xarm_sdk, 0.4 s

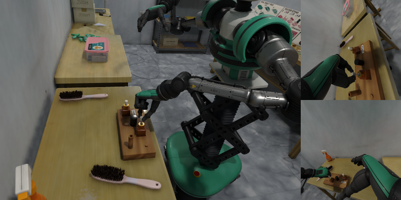R 426 -27 359, -1 78 -62, 100 6 6, 96, tips 15 -12 123, 21 106 124, 4 106 125, -13 107 122, -28 104 102. L 486 296 116, 30 21 -93, -57 82 0, 1, tips 15 -35 124, 16 -58 125, 7 -45 62, -10 -43 56, -22 -42 51. Camera 574 903 614, -15 -81 -56, -99 11 10
right.set_servo_cartesian([425.9, -27.2, 358.7, 174.0, -51.5, 98.2])
right.set_gripper_position(850)
right.move_thumb(14.9, -12.0, 123.1)
right.move_index(21.1, 105.6, 124.2)
right.move_middle(3.9, 106.3, 125.3)
right.move_ring(-12.6, 106.7, 121.6)
right.move_little(-28.1, 104.4, 102.2)
left.set_servo_cartesian([485.7, 296.2, 115.8, -179.8, 21.3, -144.9])
left.set_gripper_position(12)
left.move_thumb(15.0, -35.3, 124.0)
left.move_index(16.1, -58.4, 125.1)
left.move_middle(6.6, -45.1, 62.4)
left.move_ring(-10.1, -42.6, 55.8)
left.move_little(-22.3, -41.9, 50.7)

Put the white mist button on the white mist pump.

right.set_servo_cartesian([426.1, -27.2, 358.3, 174.0, -51.5, 98.3])
left.set_servo_cartesian([485.8, 296.6, 113.8, -179.8, 21.3, -145.7])
left.set_gripper_position(0)
left.move_thumb(16.0, -40.8, 122.0)
left.move_index(17.0, -52.9, 123.1)
left.move_middle(6.5, -45.1, 63.2)
left.move_ring(-10.4, -42.5, 56.4)
left.move_little(-21.3, -41.9, 51.6)
